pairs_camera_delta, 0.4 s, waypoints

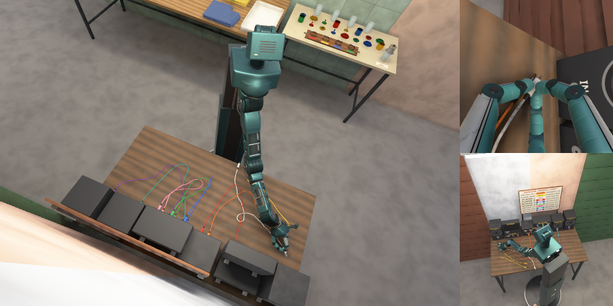R 292 515 1285, 26 95 16, -64 30 -70, 6, tips 0 -13 152, 6 4 149, -11 7 152. Base. Camera 1374, 11 -47 -88

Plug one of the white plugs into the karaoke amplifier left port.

position x=-1 y=+7 z=+12 grip=+1 thumb thumb_x=+0 thumb_y=-1 thumb_z=+0 index index_x=+0 index_y=+0 index_z=+0 middle middle_x=-1 middle_y=+0 middle_z=+0 | base forward=+0 left=+0 turn_left=+0.0
